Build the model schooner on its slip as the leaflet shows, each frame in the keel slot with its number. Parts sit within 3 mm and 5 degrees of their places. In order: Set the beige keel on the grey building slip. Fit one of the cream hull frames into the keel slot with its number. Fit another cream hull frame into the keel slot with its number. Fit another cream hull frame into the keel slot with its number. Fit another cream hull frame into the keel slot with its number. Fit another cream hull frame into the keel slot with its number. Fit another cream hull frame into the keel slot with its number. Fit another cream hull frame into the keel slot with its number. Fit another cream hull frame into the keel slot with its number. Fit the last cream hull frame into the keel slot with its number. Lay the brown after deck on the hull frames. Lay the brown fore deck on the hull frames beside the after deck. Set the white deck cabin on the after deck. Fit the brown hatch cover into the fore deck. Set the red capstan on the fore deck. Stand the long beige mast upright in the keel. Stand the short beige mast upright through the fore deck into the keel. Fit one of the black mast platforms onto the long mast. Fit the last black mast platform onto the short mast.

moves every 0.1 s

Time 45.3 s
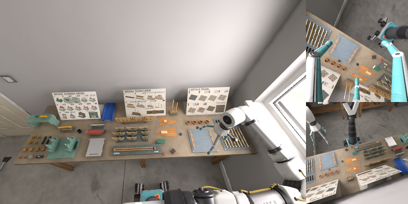C552 R596708329500600500400500494175t500404700i583548700m417548700e639647254

R498498501t500502500i498499500m502499500
R498498501t500507500i493496501m507496501
Rt500525505i477487506m523487506
Rt500530506i474485506m526485506
Rt500530504i474485504m526485504
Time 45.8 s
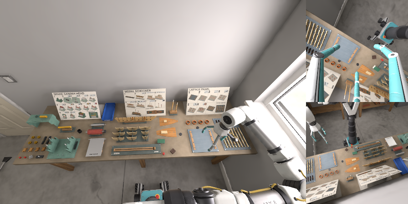C552 R596708330500600500400500494120t500434705i558533706m442533706e639647254

Rt500530502i474485502m526485502
Rt500530500i474485500m526485500
Rt500529497i474485498m526485498
Rt500529495i479488496m521488496
Rt500528493i485492495m515492495
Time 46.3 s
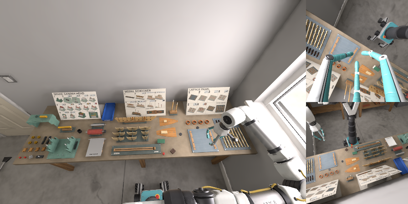C552 R596708330500600500400500494026t500484702i518511703m482511703e639647254

Rt500527491i490495495m510495495
Rt500526489i495497497m505497497
Rt500525487
Rt500524486
Rt500523484
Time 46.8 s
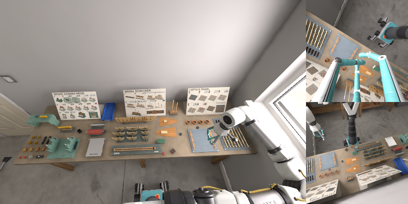C552 R596708330500600500400500494024t500528681i512507700m488507700e639647254

Rt500521482
Rt500519481
R497500500t500513484
R497506500t500507489e499499498
R497514501e498501497
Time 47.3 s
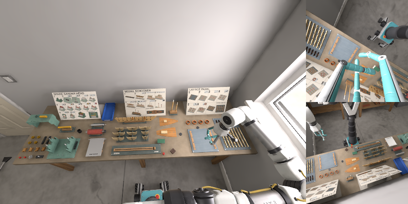C552 R595708330500600500400500494040t500552656i512507700m488507700e639647253

R498523501t500501498e498506496
R498530501e498511497
R498528501e498513497
R498527500e498514497
R498525500e498515498
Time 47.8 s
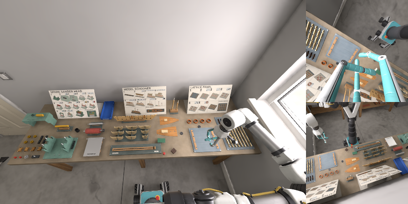C552 R596710327500600500400500494040t500553654i512507700m489507700e639639250

R498523500e498515498
R498522500500500500500e498514498
R498522500e498513498
R498521500e497512498
R499523500e497512497
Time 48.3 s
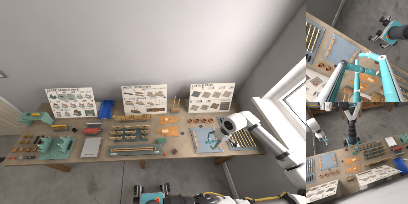C552 R596710322500600500400500494040t500553654i512507700m489507700e638635245

R499523499e496510496
R498519499e495508496
R499511499e495502495
R499503499e496499496
hold
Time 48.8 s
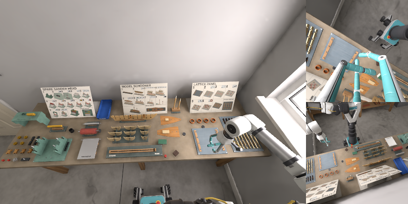C552 R596708317500600500400500494040t500553654i512507700m489507700e636628238

hold
hold
hold
B501501507
B503503522
B505505539
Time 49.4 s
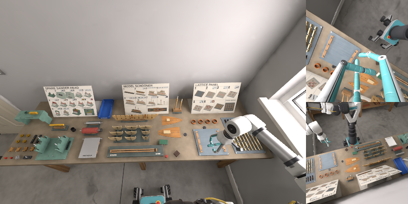C552 R596708317500600500400500494040t500553654i512507700m489507700e635628239

B506507552
B507508559
R497499499 B508508558
B507506549
B505504535
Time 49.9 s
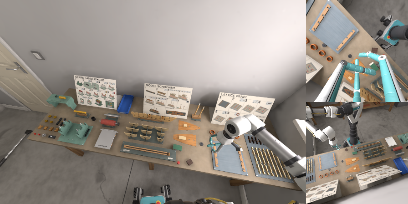C552 R596708316500600499400500494040t500553654i512507700m489507700e637628237

B502502517
hold
hold
hold
hold
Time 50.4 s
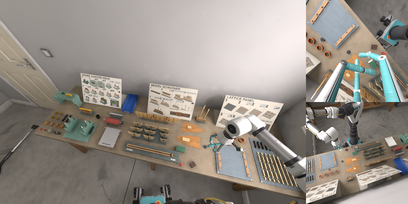C552 R597708317500600500400500494040t500553654i512507700m489507700e636628238

hold
hold
hold
R498499500
R498501501500499502500
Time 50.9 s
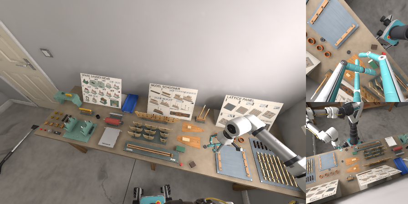C552 R596708317500600500400500494040t500553654i512507700m489507700e636628238

R497503503501498504500e504513499
R496505505501496506500e506520499
R494506506502495507500e507526500
R492509508502493508500e508530501
R489510511503491510500e507534505
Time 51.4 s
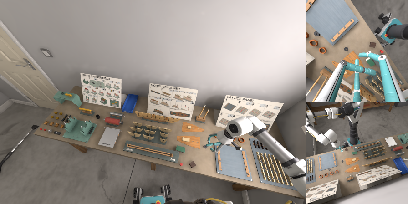C552 R594710319491600501401492488040t500553654i512507700m489507700e639636238

R485512514503489511500e507538508
R480514518504487513500e505540513
R475514521504485513500e504543518
R469514524505482514500e501543523
R463513526506480514500e498544530
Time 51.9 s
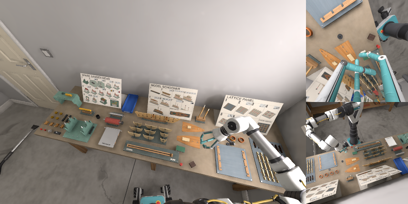C552 R583717328471596502410473465040t500553654i512507700m489507700e641654245

R457512528506478513500e494542537
R451509530507476513500e490538542
R444506532508473511500e486533548
R439503532509471510500e481527554
R434499532510469508500e476520559
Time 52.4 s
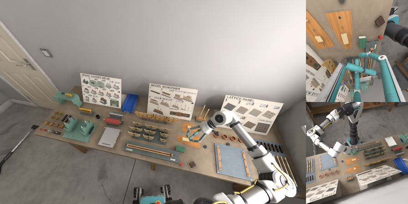C552 R560720341454589497436465432040t500553654i512507700m489507700e636671263

R432495530510468507500e473512559
R430491528511468505500e467504563
R431489525511467502500e464494562
R433486523512467499500e461486560
R436484520512468497500e459479556
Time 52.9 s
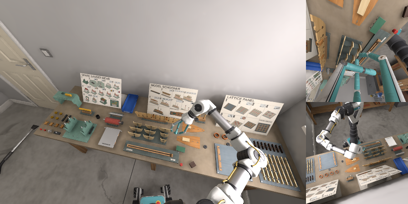C552 R532716351454588487477475406040t500553654i512507700m489507700e621672290

R440482517512469495500e457471552
R445481515512470493500e456465547
R451480514512471491500e457460540
R457480513512473490500e457458534
R463479512512475489500e459456527
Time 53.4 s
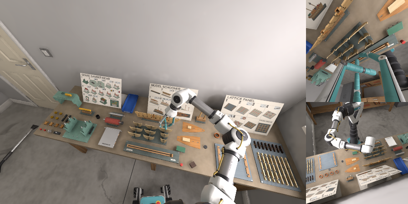C552 R512709358470594486518491402040t500553654i512507700m489507700e603657310

R469479511511477488500e459455522
R474479510511479488500e462458517
R479480509510482488500e465459512
R483482509509484489500e468464508
R487482508508487490500e472467505
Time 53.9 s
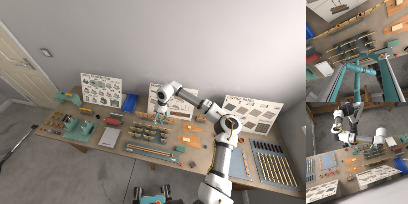C552 R504702363490599494544499410040t500553654i512507700m489507700e586639318

R490485506506489491500e477471502
R493487506505492493500e481477501
R495489504504494494500e487484500
R497492502503496496500e492491500
Re495494500
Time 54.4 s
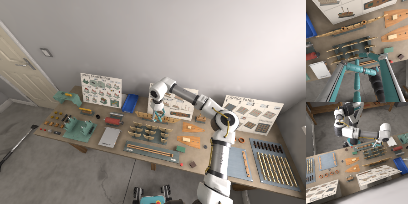C552 R503698366499600499553500415040t500553654i512507700m489507700e579629318

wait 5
R498498498
hold
R498498498
hold
hold
R499508510500493500500
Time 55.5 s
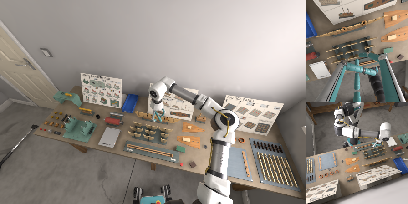C552 R503697366500600500554500416040t500553654i512507700m489507700e578628318

R499517522500485500500
R499525532500480500500
R499527535501478500500
R500527535501478500500
R500527534501478499500
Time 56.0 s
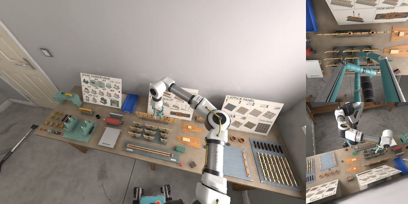C552 R503707378500600499574500432040t500553654i512507700m489507700e572635322

R500527535501478499500
R499527534501478500500
R499528532501478500500
R500529529501478500500
R499533521501477500500
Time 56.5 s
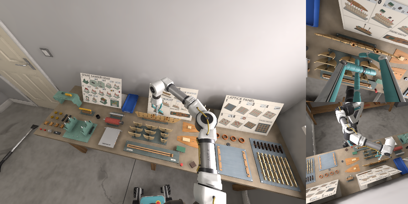C552 R503719392500600499591500459040t500553654i512507700m489507700e563644326

R500535514501479500500
R500525506501485500500
R500513502
hold
hold
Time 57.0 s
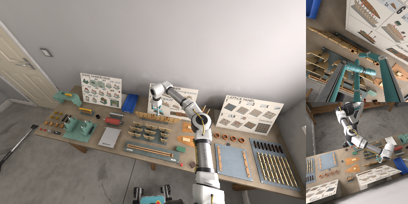C552 R503729396500600500598500478040t500553654i512507700m489507700e560650327

hold
hold
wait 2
R498506501500499500500
R497514502
R497519502
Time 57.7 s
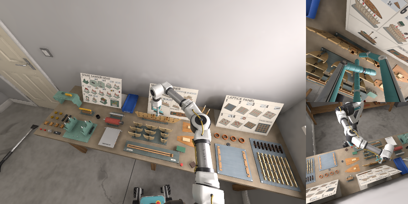C552 R503732397500600500598500479040t500553654i512507700m489507700e560651328

R498519501
R499518499
R499517498
R499512499
hold
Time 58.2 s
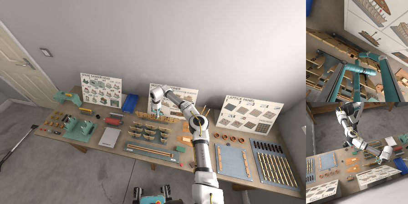C552 R503739397500600500598500479040t500553654i512507700m489507700e558655328

hold
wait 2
Ri492495497m508495497
hold
Ri492496498m508496498
Ri492497497m508497497
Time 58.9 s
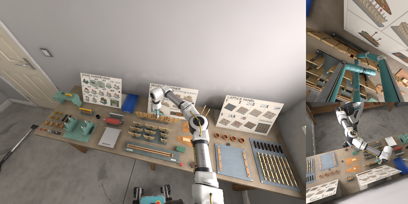C552 R503739397500600500598500479032t500553654i507502698m493502698e559656328

Ri490497497m510497497
Ri489498496m511498496
Ri489499496m511499496
Ri488500496m512500496
Ri487501496m513501496
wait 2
R499490498
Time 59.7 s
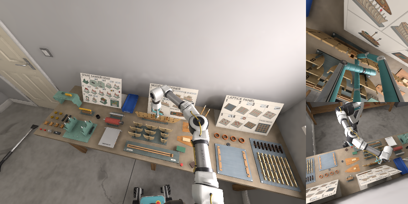C552 R503739397500600500598500479032t500553654i506504698m494504698e559656328

R499480498
R499465499
R499455498
R499443495
R498439487500500499500
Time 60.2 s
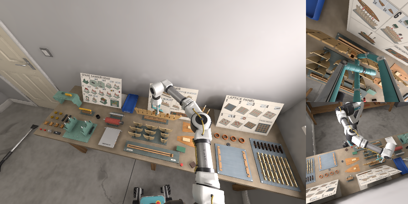C552 R503723396500600500598500479032t500553654i506504698m494504698e559649327

R495448470
R491463452e524474492
R489480438e532481490
R489491431499500499500e531485490
R488497429
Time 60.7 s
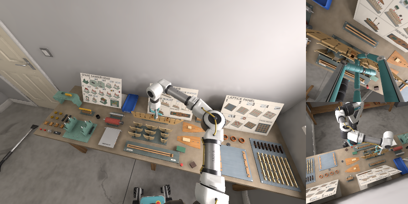C552 R499711375501600501598499479032t500553654i506504698m494504698e570637323

R488500428
R487500428
R488500428
R487500428
R488502429499500499500e507494496
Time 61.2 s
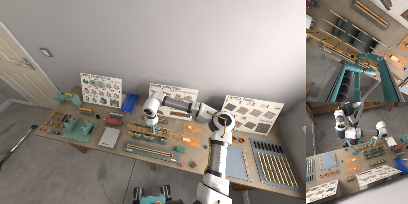C552 R494711345501600501598499479032t500553654i506504698m494504698e578634320

R488509433e502495498
R490518441
R493531457
R495539473
R497538487
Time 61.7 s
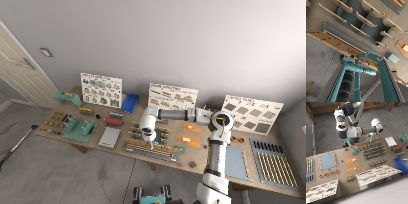C552 R492721327502600500598498479032t500553654i506504698m494504698e577635321

R498530494499500500500
R499517497
hold
hold
hold
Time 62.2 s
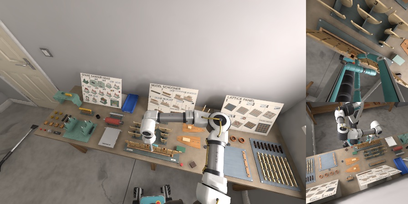C552 R491729325502600499598498479032t500553654i506504698m494504698e577640322

hold
hold
R499499499
hold
hold
R498502499500501499500
